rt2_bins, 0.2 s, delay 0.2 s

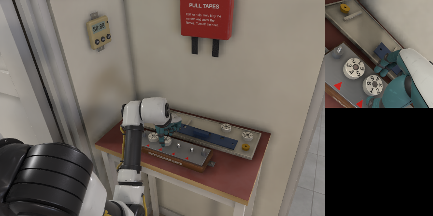R 511 -268 917, 2 0 -100, 99 -17 2, 48, tips 15 15 124, 24 78 125, 6 79 126, -10 40 65, -21 39 59. Base. Camera -214 -405 1525, 82 16 -54, 15 -99 -6

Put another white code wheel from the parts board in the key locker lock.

0 146 95 137 133 129 90 127 128 128 128 128 128 128 128 128 128 128 128 128 128 128 128 128 128 128
